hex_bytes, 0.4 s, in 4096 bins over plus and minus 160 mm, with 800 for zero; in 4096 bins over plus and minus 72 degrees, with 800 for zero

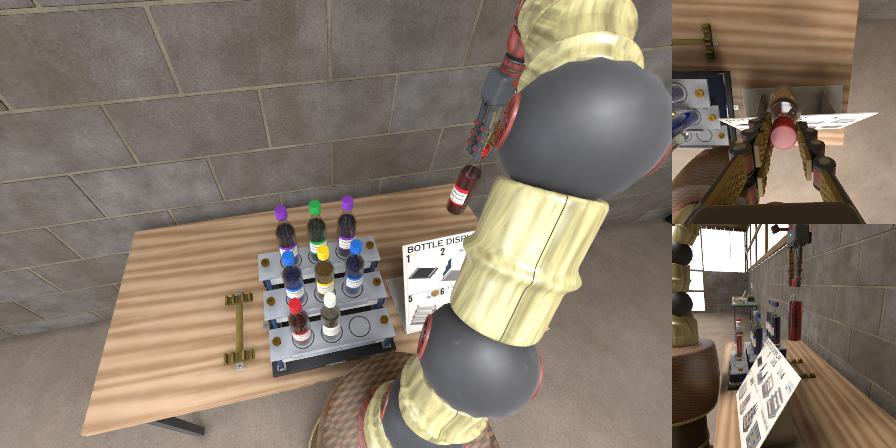R 348 442 597, 1 100 0, 97 -1 24, 27. Base. Camera 1716, 0 77 63, 100 0 0

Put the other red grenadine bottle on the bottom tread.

59133D7DB801808573E12800800800
